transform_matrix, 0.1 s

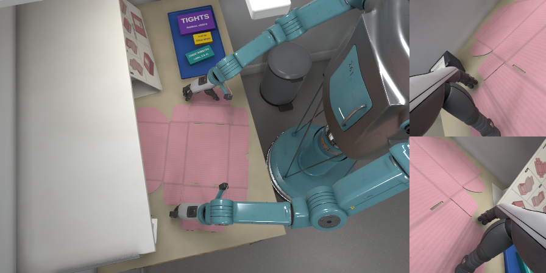R 567 -146 17, -4 1 -100, 99 -14 -5, 96, tips 15 -12 123, 21 106 124, 4 107 125. L 629 293 17, -4 1 -100, -99 14 5, 96, tips 15 12 123, 21 -106 124, 4 -106 125. Base. Camera 571 438 1135, 0 -35 -94, -100 7 -2
right matrix: 0.142 0.989 -0.045 0.567 0.990 -0.141 0.008 -0.146 0.001 -0.045 -0.999 0.017; gripper: 0.096; thumb: 0.015 -0.012 0.123; index: 0.021 0.106 0.124; middle: 0.004 0.107 0.125
left matrix: -0.141 -0.989 -0.045 0.629 -0.990 0.141 0.006 0.293 0.000 0.045 -0.999 0.017; gripper: 0.096; thumb: 0.015 0.012 0.123; index: 0.021 -0.106 0.124; middle: 0.004 -0.106 0.125
base: 0.000 0.000 0.000

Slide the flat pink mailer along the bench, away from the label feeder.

right matrix: 0.141 0.989 -0.053 0.565 0.990 -0.141 0.008 -0.145 0.000 -0.054 -0.999 0.011; middle: 0.004 0.106 0.125
left matrix: -0.142 -0.989 -0.051 0.627 -0.990 0.142 0.007 0.293 0.000 0.052 -0.999 0.012
